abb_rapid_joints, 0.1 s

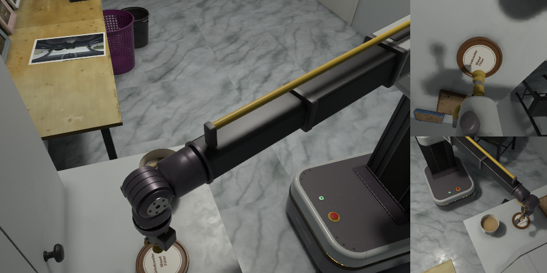R joints -17 86 235 212 0 -85 -109, 933 278 67, 1 0 -100, -80 -60 0, 40. Torso joints 577. Camera 935 620 709, -20 -69 -70, -96 29 0
MoveAbsJ [-17.5,85.8,235.0,211.7,-0.1,-85.5,-109.2], vmax, fine, tool0;
g_MoveTo 40.0;
Set_torso [577.2];

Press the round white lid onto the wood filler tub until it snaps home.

MoveAbsJ [-17.5,85.3,235.9,212.6,-0.1,-85.0,-109.2], vmax, fine, tool0;
